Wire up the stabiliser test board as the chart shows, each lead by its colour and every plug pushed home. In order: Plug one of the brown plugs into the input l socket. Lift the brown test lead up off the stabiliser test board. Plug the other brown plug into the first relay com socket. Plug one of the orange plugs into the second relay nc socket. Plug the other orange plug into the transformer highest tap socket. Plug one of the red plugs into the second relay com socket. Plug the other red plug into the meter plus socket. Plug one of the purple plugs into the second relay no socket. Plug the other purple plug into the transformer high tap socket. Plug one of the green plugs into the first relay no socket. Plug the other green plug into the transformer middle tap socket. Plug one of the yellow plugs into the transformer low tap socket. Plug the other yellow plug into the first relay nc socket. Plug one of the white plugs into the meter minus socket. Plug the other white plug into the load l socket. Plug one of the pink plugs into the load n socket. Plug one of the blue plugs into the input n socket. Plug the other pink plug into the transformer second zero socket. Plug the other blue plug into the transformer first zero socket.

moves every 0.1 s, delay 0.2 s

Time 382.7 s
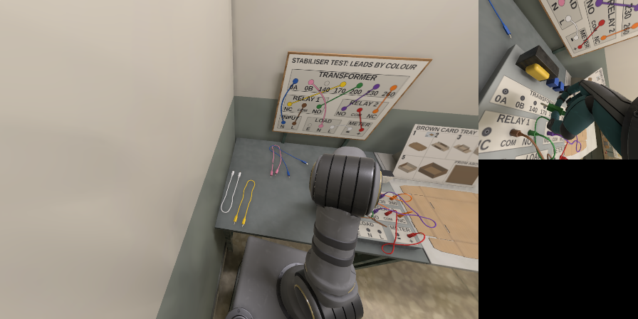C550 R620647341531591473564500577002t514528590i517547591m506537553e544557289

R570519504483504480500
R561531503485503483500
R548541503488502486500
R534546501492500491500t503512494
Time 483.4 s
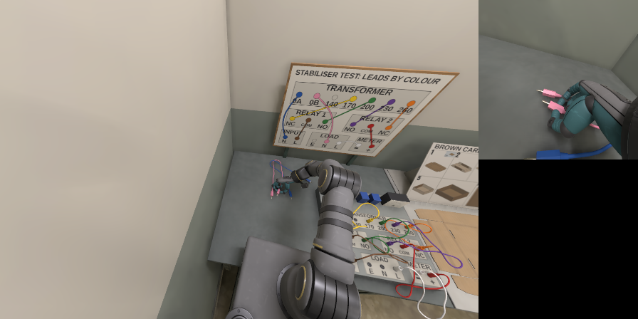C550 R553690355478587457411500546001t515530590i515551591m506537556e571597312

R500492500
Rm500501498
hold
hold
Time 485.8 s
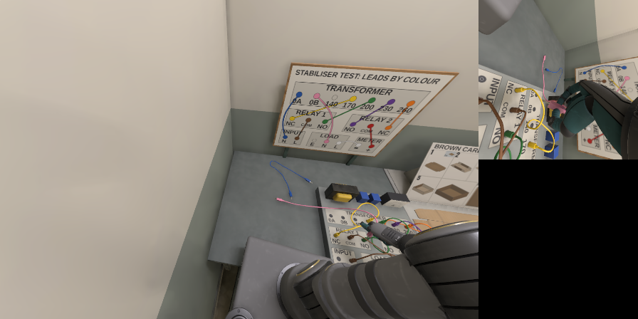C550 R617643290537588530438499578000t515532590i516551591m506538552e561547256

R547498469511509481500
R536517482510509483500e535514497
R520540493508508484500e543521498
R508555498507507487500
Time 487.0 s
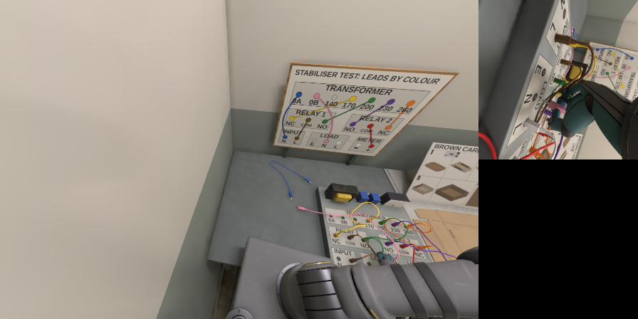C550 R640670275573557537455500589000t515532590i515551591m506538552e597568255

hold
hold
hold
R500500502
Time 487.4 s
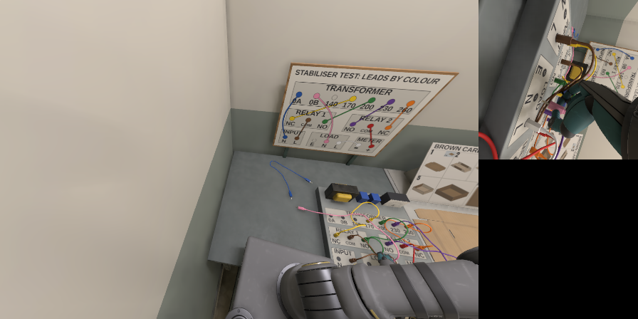C550 R640670275573558537455500589001t514531590i515551591m506538552e597568255

hold
hold
hold
R498503499
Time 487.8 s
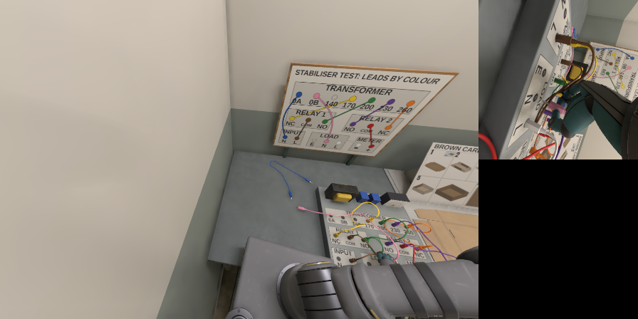C550 R640670275573558537455500589001t514531590i515551591m506538552e597568255

R497507498
R498508498
R499506500
R500504502
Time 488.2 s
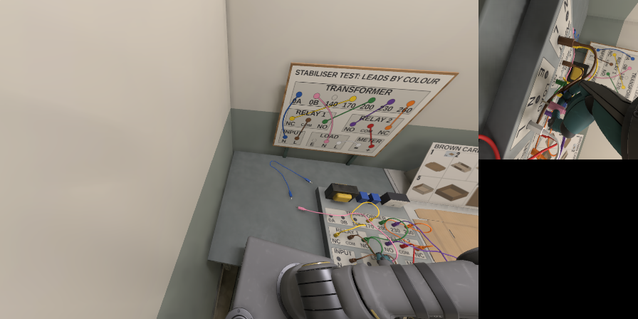C550 R639671274573558537455500589001t514531590i515551591m506538552e598569255

R501503502
R500503501
R500503500
R498502498
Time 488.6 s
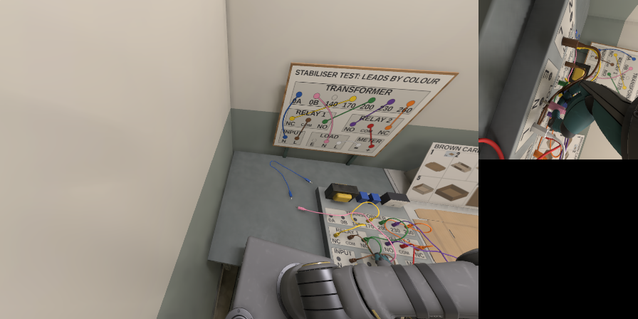C550 R639673275573558537455500589001t514531590i515551591m506538552e599570254

R497501497
R496501496t502507497i501494498
R496501496t502508496i501493497
Rt502509496i501492497
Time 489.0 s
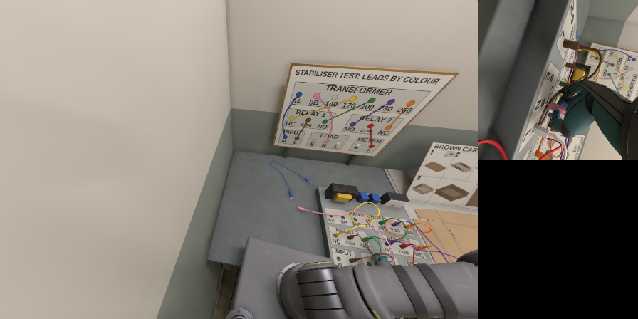C550 R638674274573557537455500589001t514531590i515551590m506538552e599571254

Rt503510495i502491496
Rt503511494i502490495
Rt503512493i502489495
hold
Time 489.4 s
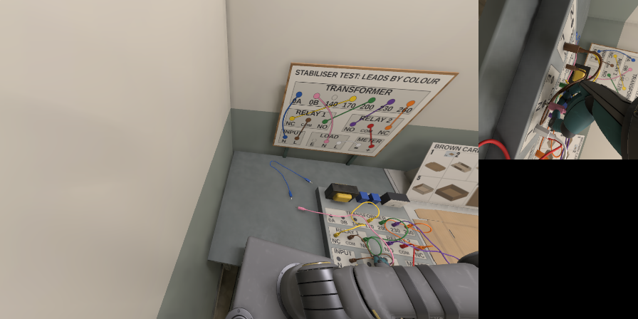C550 R638674273573557537455500589001t514531590i515551591m506538552e599571254

R500499500
R500497500
R499493500
R499486501t501509496i501493497
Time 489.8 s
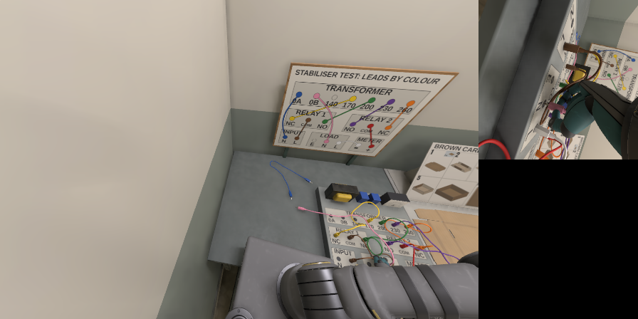C550 R638674273573558537455500589001t514531590i515550591m506538552e599571254

R499479500t501506497i501496498
R499471499
R497466496
R495470490
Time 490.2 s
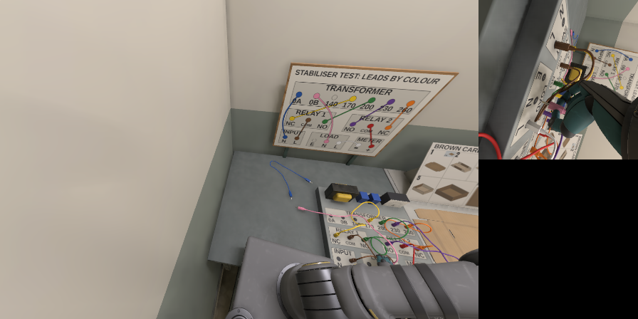C550 R637668272573558537455500589001t514531590i515551591m506538552e596567254

R494480483
R494496479i501494498
R495510479i500495498
R497523485
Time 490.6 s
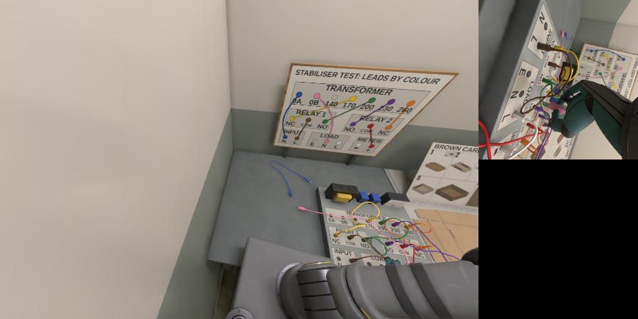C550 R636659268573558537455500589001t514531590i515551591m506538552e589560253

R499528491
R499521496i501495498
R500510499
hold
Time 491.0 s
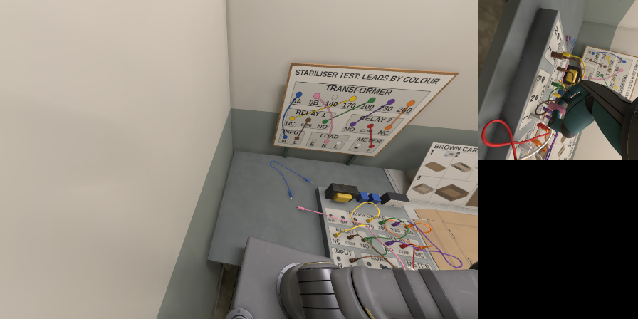C550 R634666263573557537455500589001t514531590i515551591m506538552e594565250

hold
hold
R501504505
R502508509
R504509515
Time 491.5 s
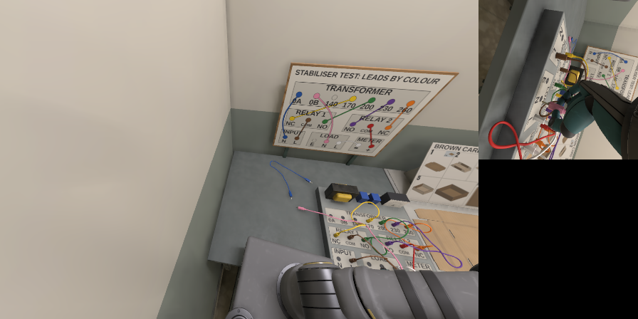C550 R634668262573558537455500589001t514531590i515551591m506538552e596567250

R506506518
R506503521
R506500521
R505499518
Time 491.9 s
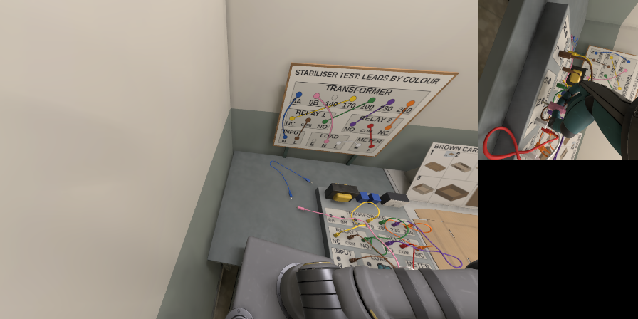C550 R636671267573558537455500589001t514531590i515551591m506538552e598569251

R504499513
R502500507
R501500504
hold
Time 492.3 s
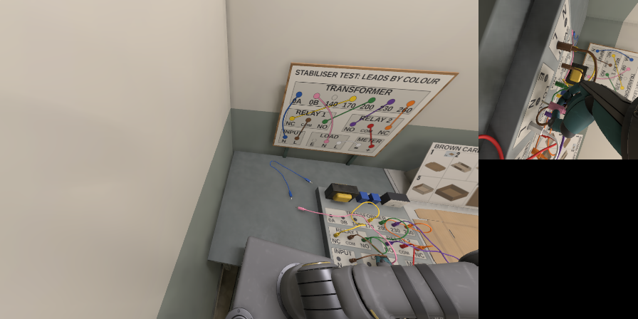C550 R638671273573558537455500589001t514531590i515551591m506538552e597568254

hold
hold
R501502499
R502504499
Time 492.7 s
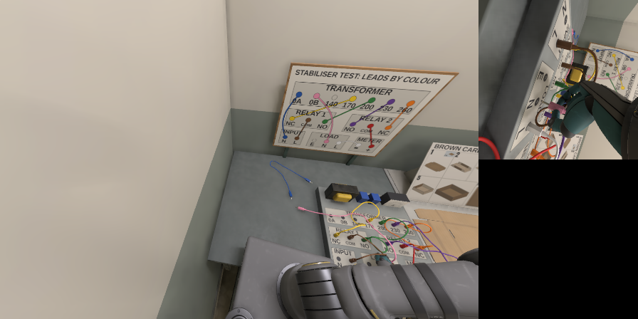C550 R638671274573558537455500589001t514531590i515551591m506538552e597568254

R502505499
R502505500
R501504501
R501503502
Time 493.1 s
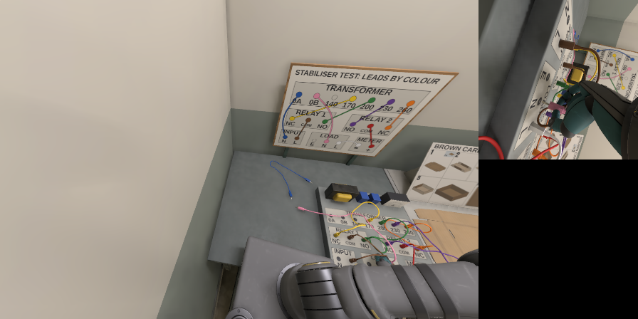C550 R638672273573558537455500589001t514531590i515551591m506538552e598569254

R500502502
R500502500
R498502498
R497502496
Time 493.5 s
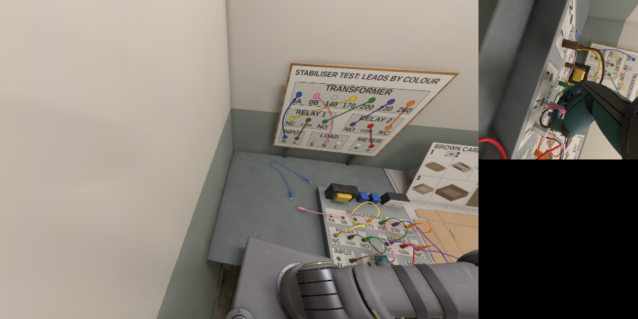C550 R639673274573557537455500589001t514531590i515551591m506538552e599570254

R497502497
Rt501507497i501494498
Rt501508496i501493497
Rt502509495i502492496
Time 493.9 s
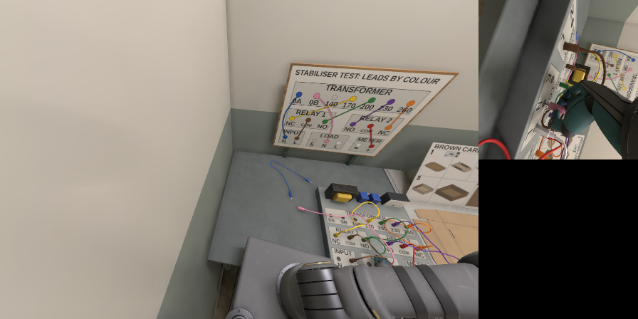C550 R638674273573558537455500589001t514531590i515551591m506538552e600571254

Rt502510494i502491495
Rt503514492i503488493
R501501500t504519487i503483489m500500501
R501502500t504520487i501482488
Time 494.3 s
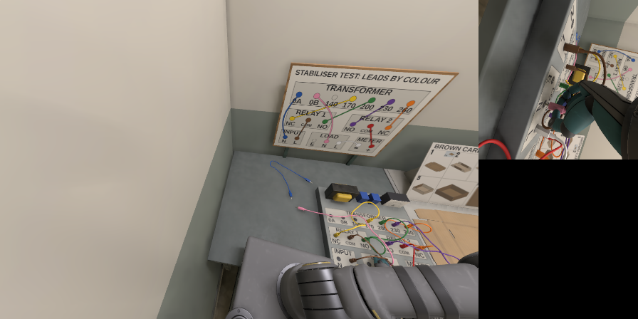C550 R638674272573558537455500589001t514531590i516551591m506538552e600571253

R502503498500500499500i497482489
R501504500t505518488i501482489
R500506501t504514492i502486492m500500499
R500507501t503513492
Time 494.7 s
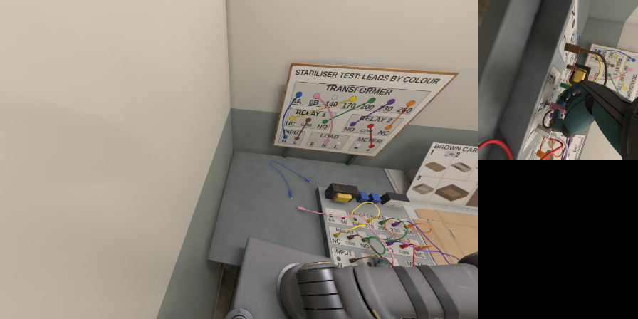C550 R638674272573557537455500589000t513532590i516551591m506538553e600572253

R500507500t504515491i502485491
R500508500t505517489i501483489
Rt506518488i502481488
Rt506519487i504481487
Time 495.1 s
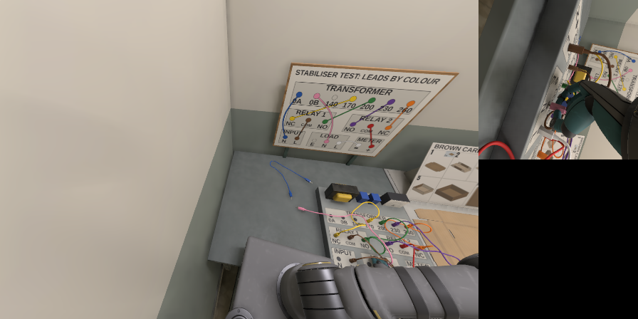C550 R638676272573557538454500589000t512532590i517551592m506538552e601573253

hold
hold
R500502501
R500503501
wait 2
R500500501t505515491i503485491
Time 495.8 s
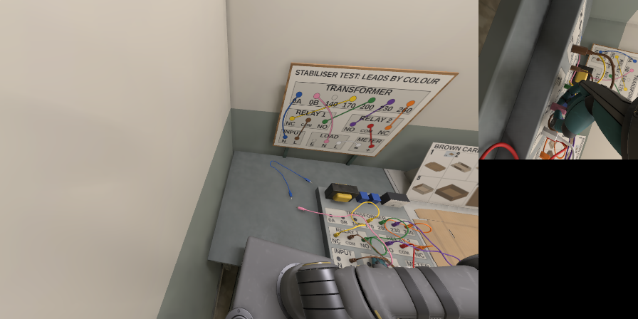C550 R638677272573557537454500589000t511532590i515551592m506538552e602574253

R499498501t502505498i501494498
Rt500499500i500501500
R499499500t499499500
R499499500t500498500i500502500
R497496499t500498500i500502500
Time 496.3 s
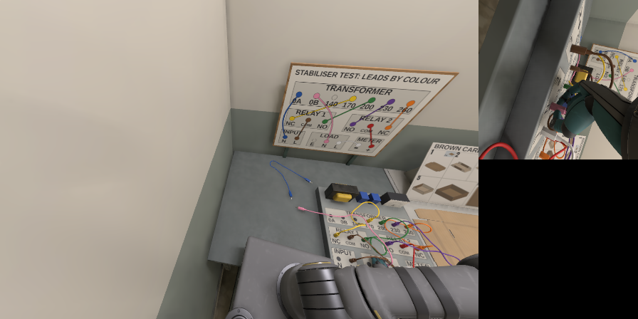C550 R638677272573557537455500589001t512531590i515552592m506538552e601574253

R490487497t500493500i499505499m500500502
R484475495t501492501i499505499m500499505
R482459498499498502500t502494501i499503500
R484446505498496505500t502497500m500500505
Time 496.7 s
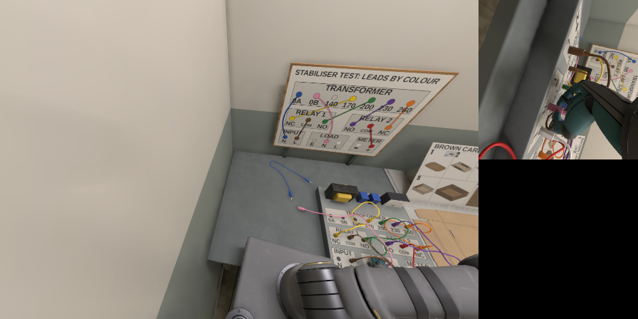C550 R636675272573557537455500589006t511528590i515555592m506538553e600572253

R488438518495491510500i500499500m499500505
R489437531491486514500t501499500
R486444545488482518500m500499503
R481454555485480519500
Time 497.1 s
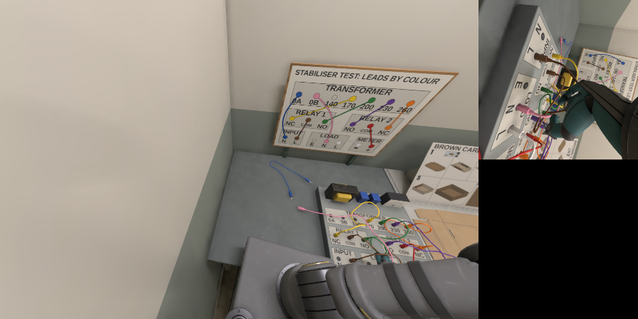C550 R630658273568562539450500587012t513522591i514558592m506537559e584557255

R477467560483479520500m500500501
R475476562481479519500
R472485562480479518500
R469491562479478517500
